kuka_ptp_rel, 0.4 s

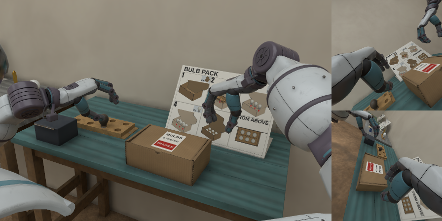R joints 120 52 -65 92 106 -73 -30, 802 -204 202, 5 8 -100, 37 93 9, 49, tips 21 23 153, 30 93 155, 6 93 155. L joints 69 51 -24 139 21 -61 45, 708 158 197, 67 -21 -71, -68 21 -71, 50, tips 21 -23 153, 33 -93 155, 9 -93 154. Torso joints 274. Base. Camera 23 -446 561, 81 45 -38, 49 -87 3

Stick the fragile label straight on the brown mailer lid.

R: PTP_REL {A1 -0.04, A2 0.44, A3 0.14, A4 0.45, A5 -0.21, A6 0.19, A7 0.41}
R: GRIP(49.3)
L: PTP_REL {A1 0.10, A2 -0.07, A3 -0.06, A4 0.11, A5 -0.06, A6 -0.18, A7 0.00}
L: GRIP(50.0)
